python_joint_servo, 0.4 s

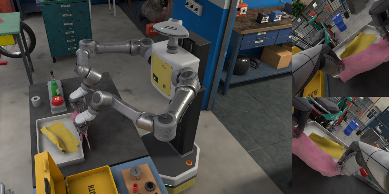R joints 85 41 -66 95 -123 90 -100, 655 -47 126, -1 -1 -100, 98 -19 -1, 0, tips 17 39 134, 18 54 135, 7 48 68, -11 46 60. L joints 76 55 -71 114 54 -72 69, 688 127 125, 0 0 -100, -98 19 0, 0, tips 18 -48 133, 17 -64 135, 7 -48 68, -11 -47 60. Torso joints 610. Base. Camera 930 1114 1108, -42 -67 -61, -86 51 3
right.servo_j([1.485, 0.719, -1.157, 1.658, -2.154, 1.574, -1.752])
right.gripper.move(0.000)
right.move_thumb(0.017, 0.039, 0.134)
right.move_index(0.018, 0.054, 0.135)
right.move_middle(0.007, 0.048, 0.068)
right.move_ring(-0.011, 0.046, 0.060)
left.servo_j([1.326, 0.962, -1.236, 1.984, 0.949, -1.254, 1.212])
left.gripper.move(0.000)
left.move_thumb(0.018, -0.048, 0.133)
left.move_index(0.017, -0.064, 0.135)
left.move_middle(0.007, -0.048, 0.068)
left.move_ring(-0.011, -0.047, 0.060)
torso.move(0.610)
base.move(0.000, 0.000, 0.000)

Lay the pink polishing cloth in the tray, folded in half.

right.servo_j([1.450, 0.673, -1.181, 1.403, -2.196, 1.404, -1.911])
right.move_thumb(0.019, 0.060, 0.126)
right.move_index(0.022, 0.034, 0.126)
left.servo_j([1.327, 0.808, -1.259, 1.677, 0.936, -1.149, 1.082])
left.move_thumb(0.019, -0.062, 0.127)
left.move_index(0.020, -0.048, 0.129)
left.move_ring(-0.011, -0.046, 0.060)
